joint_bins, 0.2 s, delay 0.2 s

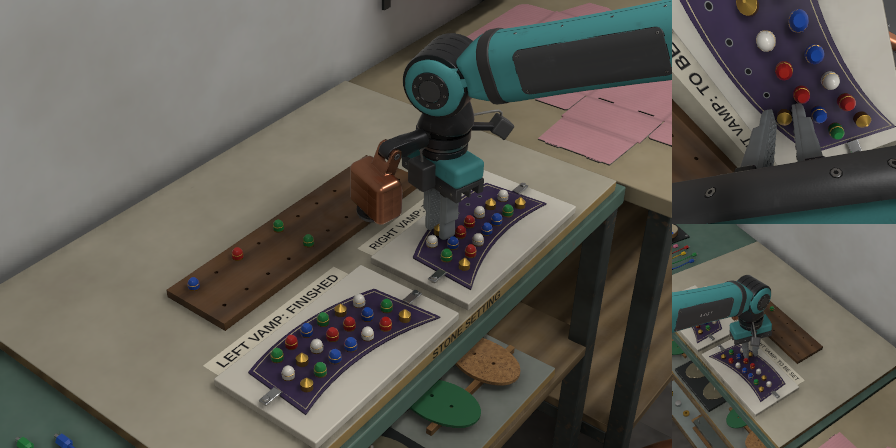R joints -30 -9 120 0 68 -65, 479 238 848, 0 0 -100, -100 -8 0, 18. Camera -405 901 1648, 70 -40 -59, -51 -86 -3

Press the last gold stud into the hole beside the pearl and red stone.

128 127 125 128 133 128 43
